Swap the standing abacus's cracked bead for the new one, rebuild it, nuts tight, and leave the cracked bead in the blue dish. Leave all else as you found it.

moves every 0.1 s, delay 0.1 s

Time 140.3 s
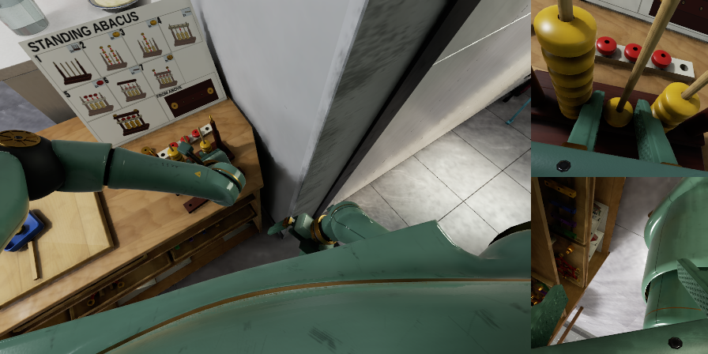C562 R515662281443582494574548453110e599599238 L452634336449557564578500562031e421562289

L511498484
L510494482
L503488484e496497500
L494479484500500500500
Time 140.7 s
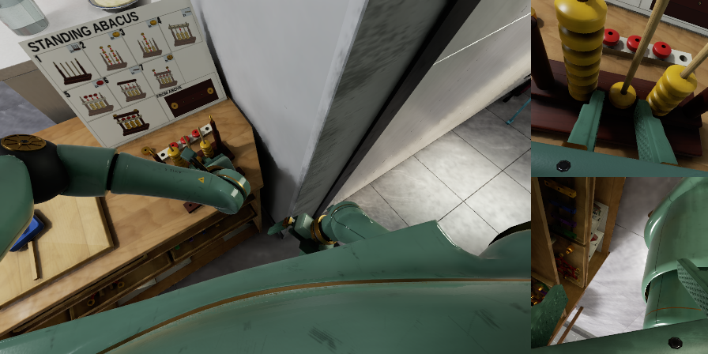C562 R515662281443582494574548453110e599599238 L455633331449557564579500562031e421564288

L488472484
L486472485
L488476488
L493485494
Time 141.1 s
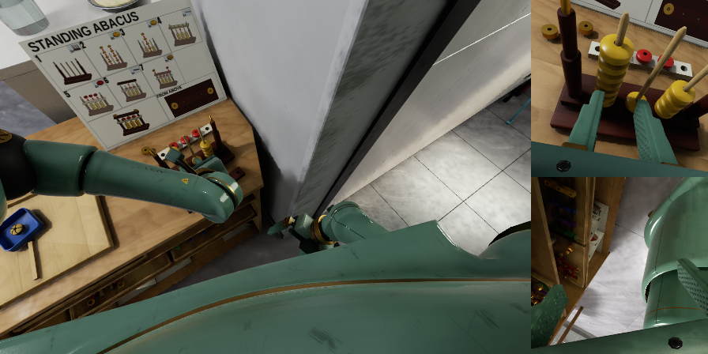C562 R515662281443582494574548453110e599599238 L451623324450558565579500561031e414559288

hold
L499499500
hold
L499500500
